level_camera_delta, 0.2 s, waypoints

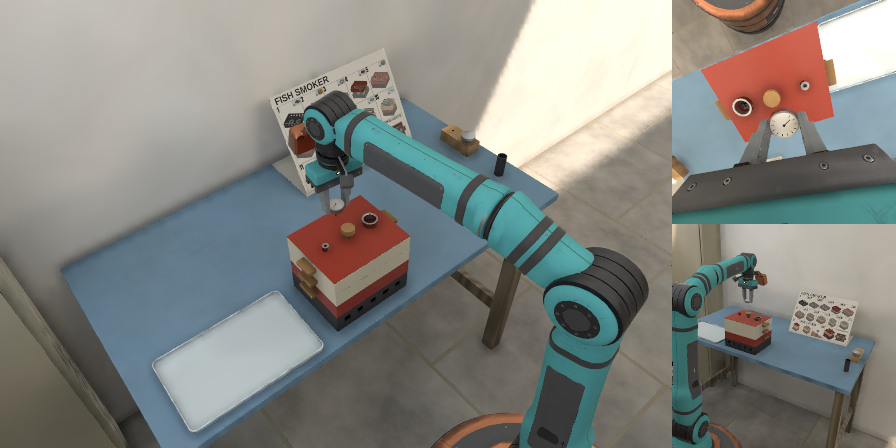R -30 850 892, 0 100 0, -85 0 -52, 38. Base. Camera 1933, -2 72 70, 100 3 0

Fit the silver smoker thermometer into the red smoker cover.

R475522459499500501490 B500500500
